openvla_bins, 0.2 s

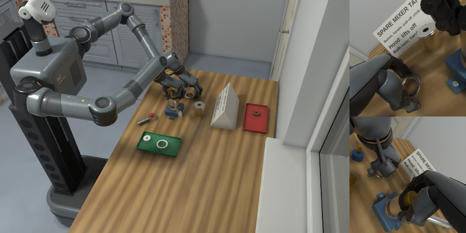R -4 -99 1504, 5 76 65, 99 -12 6, 43, tips 16 16 124, 26 75 124, 6 75 124, -13 40 63. L 82 -122 1645, 4 72 69, -96 -16 23, 67, tips 17 -5 124, 27 -87 125, 6 -89 124, -13 -40 66. Base. Camera 1077, -4 -72 -70

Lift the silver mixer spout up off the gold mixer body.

127 120 120 125 129 128 73 128 129 127 128 127 128 128 126 127 128 128 127 128 128 128 128 128 128 176 128 128 128 128 128 128 128 128 128 128 128 128 128 128 128
